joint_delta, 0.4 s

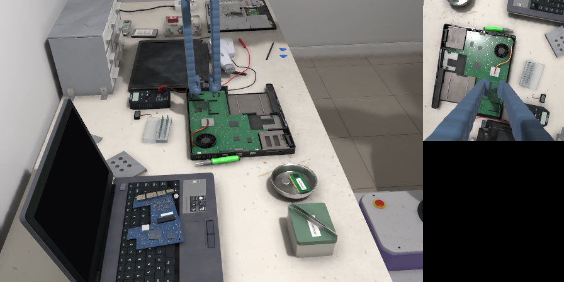R joints 1 56 69 2 56 -96, 900 -4 117, -2 3 -100, 100 7 -2, 24. Torso joints 193. Camera 930 1051 748, -3 -78 -62, -100 6 -2

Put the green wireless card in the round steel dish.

R540542419478531513500
